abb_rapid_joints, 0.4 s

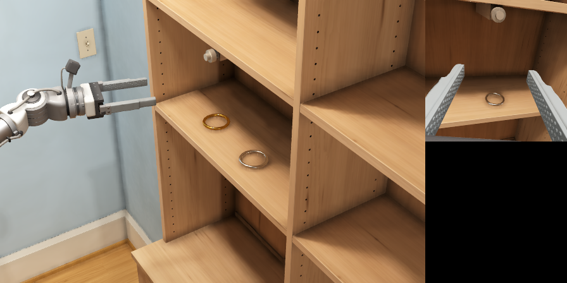R joints -15 -23 4 106 -74 35 -107, 460 21 1699, 97 -26 -4, -26 -97 2, 80. Torso joints 470. Camera -93 -1195 2495, 42 70 -58, 85 -52 -2
MoveAbsJ [-15.4,-23.4,4.0,105.8,-73.9,35.4,-107.3], vmax, fine, tool0;
g_MoveTo 80.0;
Set_torso [470.4];

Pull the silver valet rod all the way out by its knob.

MoveAbsJ [-34.5,-20.9,-22.1,95.8,-52.5,18.7,-137.2], vmax, fine, tool0;
